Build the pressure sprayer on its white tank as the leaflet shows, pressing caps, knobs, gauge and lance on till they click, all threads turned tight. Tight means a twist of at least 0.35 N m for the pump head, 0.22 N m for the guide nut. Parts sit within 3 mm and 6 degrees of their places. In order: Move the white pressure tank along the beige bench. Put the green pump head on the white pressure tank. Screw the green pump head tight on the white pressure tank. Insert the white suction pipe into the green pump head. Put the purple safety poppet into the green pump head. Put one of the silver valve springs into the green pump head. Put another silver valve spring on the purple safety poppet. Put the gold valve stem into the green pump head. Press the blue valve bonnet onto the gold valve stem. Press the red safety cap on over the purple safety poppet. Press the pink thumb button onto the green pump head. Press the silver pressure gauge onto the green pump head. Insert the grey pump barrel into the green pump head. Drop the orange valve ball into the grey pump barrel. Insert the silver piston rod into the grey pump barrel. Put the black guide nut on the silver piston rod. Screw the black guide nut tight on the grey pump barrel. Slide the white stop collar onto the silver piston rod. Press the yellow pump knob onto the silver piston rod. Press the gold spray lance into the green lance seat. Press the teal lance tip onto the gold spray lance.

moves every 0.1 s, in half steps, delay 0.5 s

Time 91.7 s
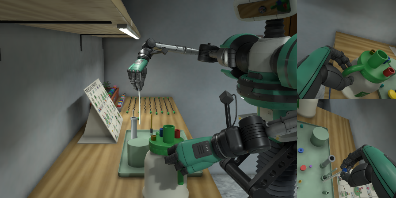C512 R491549558500600501446501416004t515538624i524557626m506556625r490541557l478541552e579511612 L523575415484561578596493525022t515472625i524435625m506435625r490460566l478461559e625508359

R517470395498504499500e441492476
R515468396498504499500e434486466
R515466396500506500500
R515466396
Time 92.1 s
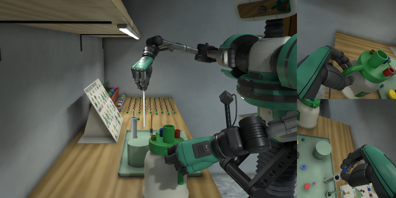C512 R496545539500600501444501417004t515537624i524557625m506556625r490543556l478542551e575511611 L523575415484561578596493525022t515472625i524435625m506435625r490460566l478461559e625508359

R512462397499504502500
R511460399499504502500
R511460399498506499500
R514458398498506499500e436468424
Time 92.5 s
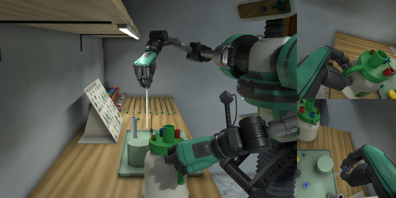C512 R499539518501600500441501419004t515537624i524557625m506556625r490543556l478542551e563510606 L523575415484561578596493525022t515472625i524435625m506435625r490460566l478461559e625508359

R514456398e444460421
R515454400499504502500
R517454401499504502500
R519456400500504500500
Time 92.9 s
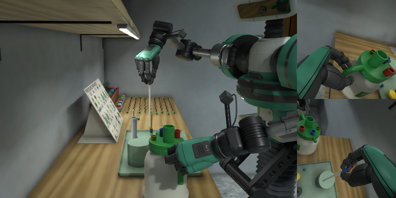C512 R503530494500600500438501421004t515537624i524557625m506556625r490543556l478542551e545506591 L523575415484561578596493525022t515472625i524435625m506435625r490460566l478461559e625508359

R521454401500504500500
R525456402500506500500e482454406
R528462406
R524480426
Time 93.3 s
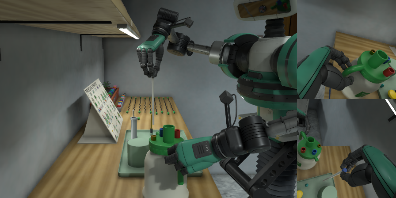C512 R506522474500600500436500423004t515537624i524557625m506556625r490543556l478542551e534498574 L523575415484561578596493525022t515472625i524435625m506435625r490460566l478461559e625508359

R517496453497502501500
R508508480
R502512494
R500510500
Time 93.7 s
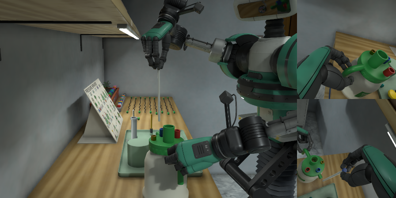C512 R511513454501600501433501425004t515537624i524557625m506556625r490543556l478542551e530490555 L523575415484561578596493525022t515472625i524435625m506435625r490460566l478461559e625508359

R499506502
hold
hold
hold
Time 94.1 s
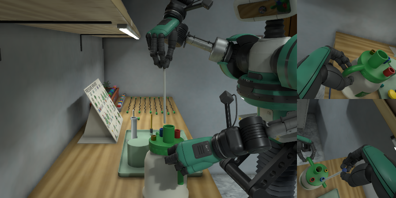C512 R513514447501600500433500426004t515537624i524557625m506556625r490543556l478542551e529489549 L523575415484561578596493525022t515472625i524435625m506435625r490460566l478461559e625508359

R500500500 Lt500493499i500505500m500505500
hold
Li499500500m500499500
Lt501495499i499503499m500502499
Lt502483494i498509497m500509496r500500498l501500498
Lt503472488i498516495m499515494r500500497
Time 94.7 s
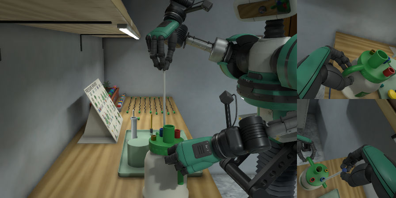C512 R513515447501600500433500426004t515537624i524557625m506556625r490543556l478542551e529489549 L523575415484561578596493525022t515472625i524435625m506435625r490460566l478461559e625508359

Lt504469486i498517494m499515493r500500497l501499497
Lt504469486i497517494m499515493r500500497
Lr500500497l501500498
Lr500500497l500500498
Lt504469485r500500497l500500498
R501500503
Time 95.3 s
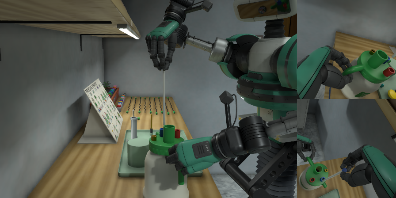C512 R513515447501600500433500426004t515537624i524557625m506556625r490543556l478542551e529489549 L523575415484561578596493526011t515465624i524439625m506439625r490460564l479461557e625508359

R500506504495500502500 Lr500499497l500499498
R501512507490500504500
R501510507
Li499517493r500499499l500499499
R500500500
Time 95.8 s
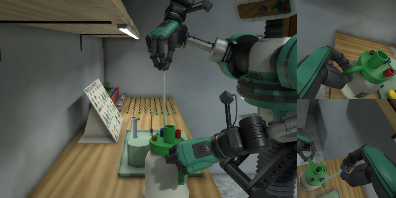C512 R513515447501600500433500426004t515537624i524557625m506556625r490543556l478542551e529489549 L523575415484561578596493526011t514465624i522439625m507439625r490460560l479460554e626508359

hold
Lt504470486r500499499l500500499
hold
hold
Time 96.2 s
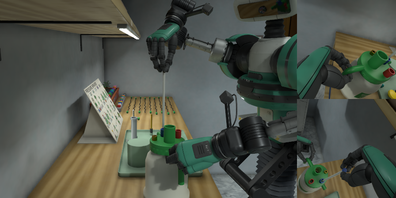C512 R513516448499600495433496426004t515537624i524557625m506556625r490543556l478542551e529491553 L522575415484561578596493526011t514465624i522439625m507439625r490459557l478459552e626508359

hold
hold
R503498499
R503500499
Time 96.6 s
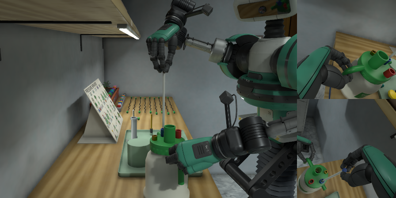C512 R513516448499600495433496426004t515537624i524557625m506556625r490543556l478542551e529491553 L523575415484561578596493526011t515465624i525439625m507439625r490458556l478458551e625508359

R502502501499500502500
R502506501
R500506500
R500504500
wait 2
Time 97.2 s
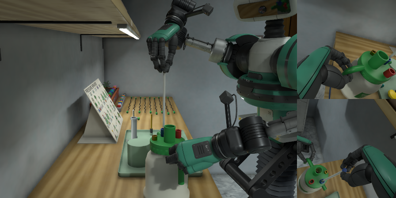C512 R513517448498600495433495426004t515537624i524557625m506556625r490543556l478542551e529491552 L523575415484561578596493526011t515465624i525439625m507439625r490458556l478458551e625508359

hold
hold
R501510503
R503518503
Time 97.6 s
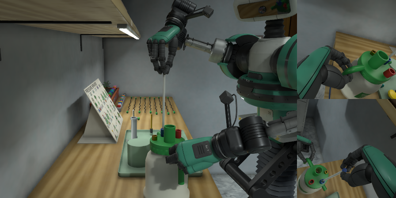C512 R513518448498600495433495426004t515537624i524557625m506556625r490543556l478542551e529492553 L523575415484561578596493526011t515465624i525439625m507439625r490458556l478458551e625508359

R503522503
R502518501
R500514500
R500510500
R500508500
R500506500
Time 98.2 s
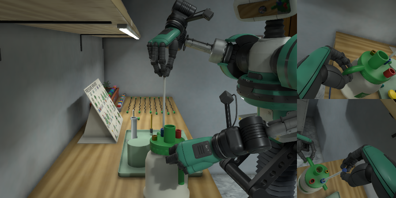C512 R514520448498600495433495426004t515537624i524557625m506556625r490543556l478542551e528493553 L523575415484561578596493526011t515465624i525439625m507439625r490458556l478458551e625508359

hold
hold
Rt501503499i500498499m500498499
Rt500501500i500500501m500499500
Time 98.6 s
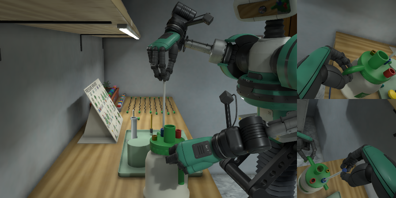C512 R514523448498600495433495426004t515537624i524557625m506556625r490543556l478542551e528494554 L523575415484561578596493526011t515465624i525439625m507439625r490458556l478458551e625508359

Rt500499500i500501500m500501500
Rt500498500i500502500m500502500
Rt500498500i500502499m500503500
Rt500497500i500503500m500503500
Rt500492500i500508500m500509500r500498504l500499503
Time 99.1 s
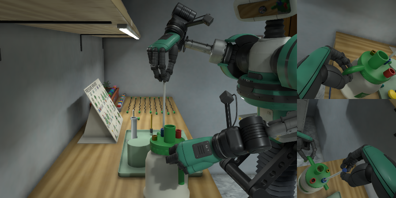C512 R514523448498600495433495426005t515537624i524557626m506556625r490543556l478542551e528494554 L523575415484561578596493526011t515465624i525439625m507439625r490458556l478458551e626508359

R502498501t500487500i500513500m500513500r500499504
Rt500488500i500512500m500513500r500498507l501498505
Rt500492500r500500504l500499503
Rr500501503l500500503 Lt505470485i496517493r499499500
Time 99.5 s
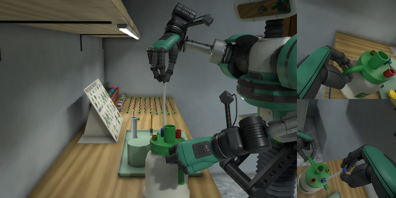C512 R513523448498600495433495426010t515534624i524560625m506559625r490543556l478542551e528495554 L523575415484561578596493526011t515465624i525439625m507439625r490458556l478458551e626508359

Rr500500502l500500502
Rr500500502
Rl501500501
R499498502r500499501l501500501
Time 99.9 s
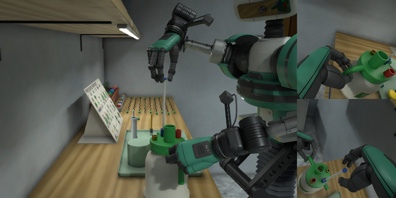C512 R514523448498600495433495426037t515521624i524573626m506573625r490541562l478540556e528494554 L523575415484561578596493526011t515465624i525439625m507439625r490458556l478458551e625508359

R500494500r500499501
R500490500
R500484500r500500501l500499501e504484500
R502482505501500498500e504488502
R507482516503500499500e504490506
R510490523505500498500e504496512
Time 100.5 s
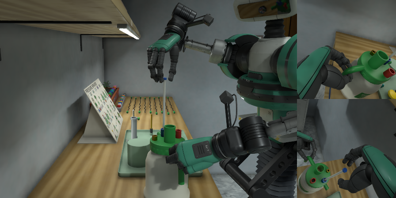C512 R514523448498600495433495426040t515519624i524574626m506574625r490541565l478540558e528494554 L523575415484561578596493526011t515465623i524439625m507439625r489457556l478458551e626508359

R510492528505500498500e506492518
R509498525505500498500
R510498519505500498500
R506500511
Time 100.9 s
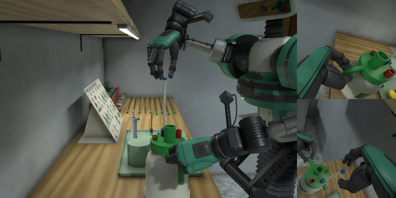C512 R514520449499600495433496426040t515519624i524574626m506574625r490541566l478539559e529492554 L523575415484561578596493525011t515465623i524439625m507439625r489457556l478458551e625508359

R502498505
hold
hold
R500504500
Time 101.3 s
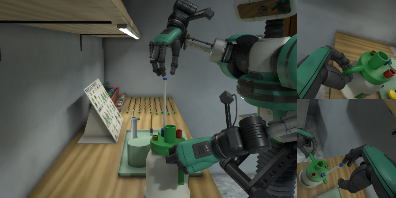C512 R516519454500600499433499426040t515519624i524574626m506574625r490541566l478539560e530491557 L523575415484561578596493525011t515465623i524439625m507439625r489457556l478458551e625508359

R503508499
R503512499
R503514499
R500516500
R499518502
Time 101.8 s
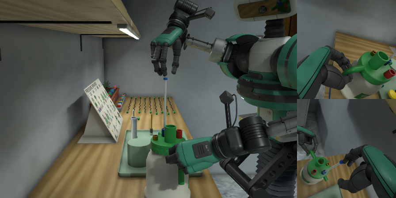C512 R516519455500600500433500426040t515519624i524574626m506574625r490541566l478539560e530491557 L523575415484561578596493525011t515465623i524439625m507439625r489457556l478458551e625508359

R500526504i500502500
R500534504
R500530504
Ri500503501
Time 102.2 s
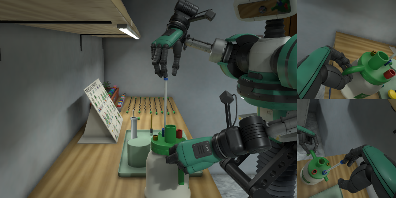C512 R517521454500600499433500426039t515519624i524573625m506574625r490541566l478539560e530492557 L523575415484561578596493525011t515465623i524439625m507439625r489457556l478458551e626508359

hold
hold
R497538501505500498500i500503501
R497562501508500497500 Lt505470487
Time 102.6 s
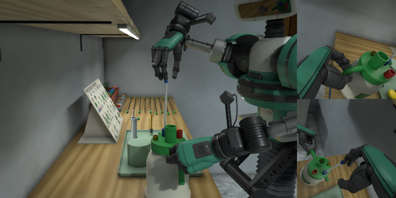C512 R517524454499600498433498426039t515519624i524573625m506574625r490541566l478539560e529494558 L523575415484561578596493526011t514465623i524439625m507439625r489457556l478458551e625508359

R497578501
R499580502
R500580504i500503502e496526500
R500578504e497522503
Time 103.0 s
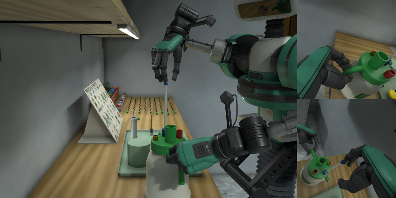C512 R517524454499600498433498426039t515519624i524574625m506574625r490541566l478539560e529494559 L523575415484561578596493526011t514465623i524439625m507439625r489457556l478458551e625508359

R500578504
R500580504
R500580504
R500576504
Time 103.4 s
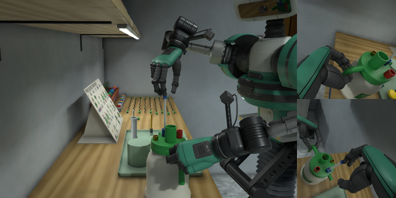C512 R517538454500600500433500426040t515519624i524574625m506574625r490541566l478539560e528500559 L523575415484561578596493526011t514465624i523440625m507439625r489457556l478458551e625508359

R501562503i500502500
R500546504i500502500
R499530502
R498522504505500498500
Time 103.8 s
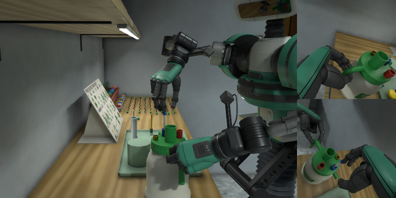C512 R517550454500600500433499426040t515519624i524575626m506574625r490541566l478539560e528505560 L523575415484561578596493525011t514465624i523439625m507439625r489457556l478458551e625508359

hold
hold
hold
hold
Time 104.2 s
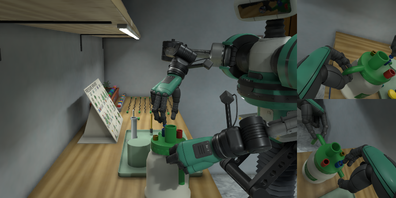C512 R517557455500600500433500426040t515519624i524574626m506574625r490541566l478539560e527508560 L523575415484561578596493525011t514465624i523439625m507439625r489457556l478458551e625508359

R501514503i500503500
R501518503
R501522503
R500524504
R500524504i500503501
hold
R499518502
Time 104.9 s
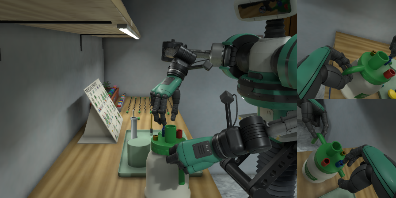C512 R517557455500600500433500426040t515519624i524574625m506574625r490541566l478539560e527508560 L523575415484561578596493525011t514465624i523439625m507439625r489457556l478458551e625508359

hold
hold
hold
R499516502
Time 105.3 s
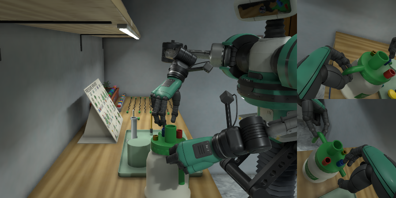C512 R517559455500600500433500426040t515519624i524575625m506574625r490541566l478539560e527509560 L523575415484561578596493525011t514465624i523439625m507439625r489457556l478458551e625508359

R499518502i500503502
R499522502
R501522503
hold
R500518504
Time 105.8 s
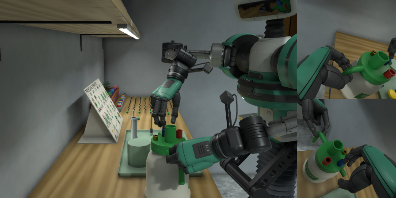C512 R517560455500600500433500426040t515519624i524574625m506574625r490541566l478539560e527509560 L523575415484561578596493525011t514465624i523439625m507439625r489457556l478458551e625508359

hold
Ri501505500
hold
hold
